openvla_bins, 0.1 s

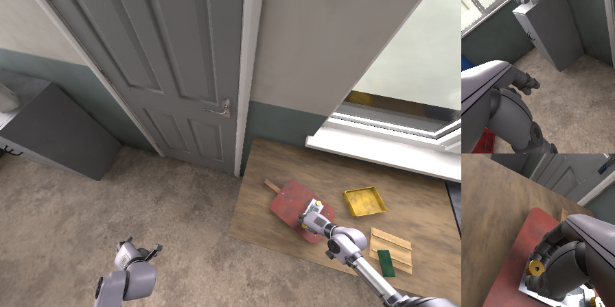R 352 342 832, 1 45 89, -69 -64 33, 17, tips 15 30 124, 22 63 125, 5 62 124, -12 42 56, -28 40 51. L -348 368 681, -5 35 94, 92 39 -10, 96, tips 15 12 123, 26 -105 124, 5 -106 125, -16 -106 122, -40 -102 103. Base. Head -15 63. Camera 953, 0 -45 -89

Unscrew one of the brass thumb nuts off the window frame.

128 128 128 128 110 94 8 128 128 128 128 128 128 128 128 128 128 128 128 128 128 128 128 128 128 128 128 128 255 128 128 128 128 128 128 128 128 128 128 128 128 128 128 128 128 128 128 128 128
